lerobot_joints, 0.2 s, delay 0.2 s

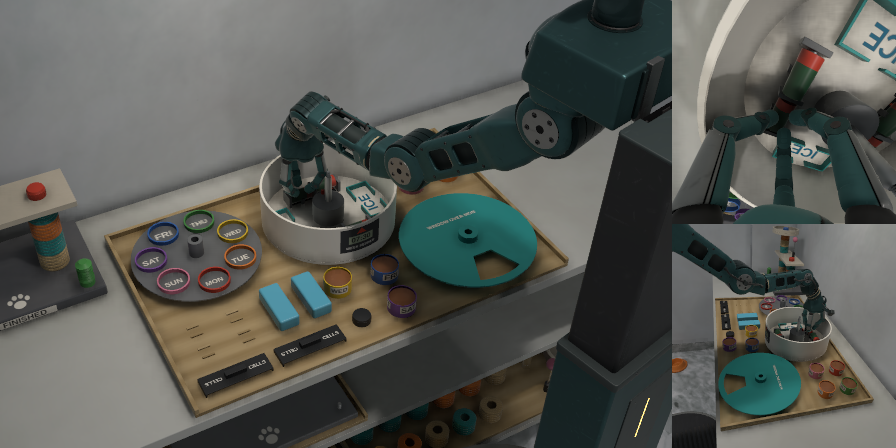R joints -5 43 48 -18 -54 -151, 665 29 60, 0 1 -100, -95 30 0, 17, tips 0 -17 152, 14 8 152, -15 8 153. Torso joints 696. Base. Camera -566 960 1333, 57 -48 -67, -64 -77 0
{"j1.pos": -5.5, "j2.pos": 42.9, "j3.pos": 47.5, "j4.pos": -17.7, "j5.pos": -54.2, "j6.pos": -151.2, "grip.pos": 11, "thumb_x.pos": 0.0, "thumb_y.pos": -16.7, "thumb_z.pos": 151.9, "index_x.pos": 14.0, "index_y.pos": 8.1, "index_z.pos": 152.4, "middle_x.pos": -14.6, "middle_y.pos": 8.4, "middle_z.pos": 153.3, "t1.pos": 696.1, "forward.pos": 0.0, "left.pos": 0.0, "turn_left.pos": 0.0}

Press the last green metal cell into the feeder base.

{"j1.pos": -2.3, "j2.pos": 40.5, "j3.pos": 55.0, "j4.pos": -14.2, "j5.pos": -57.8, "j6.pos": -161.4, "grip.pos": 11, "thumb_x.pos": 0.0, "thumb_y.pos": -16.8, "thumb_z.pos": 152.9, "index_x.pos": 14.5, "index_y.pos": 7.8, "index_z.pos": 152.4, "middle_x.pos": -14.3, "middle_y.pos": 8.8, "middle_z.pos": 152.8, "t1.pos": 696.4, "forward.pos": 0.0, "left.pos": 0.0, "turn_left.pos": 0.0}
